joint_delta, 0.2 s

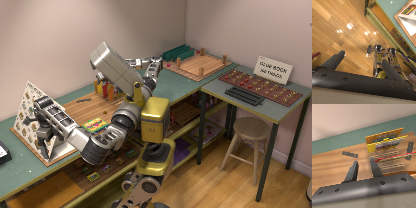R joints 121 89 -122 114 -124 68 -119, 459 -485 162, 55 -31 -77, -50 -87 0, 34. L joints 23 117 6 116 127 -104 26, 271 379 329, 0 0 -100, 0 -100 0, 110. Torso joints 370. Base. Camera -422 1243 1185, 23 -81 -54, -96 -27 -1

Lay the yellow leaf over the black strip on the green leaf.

R480543513449454421447500 B500500500
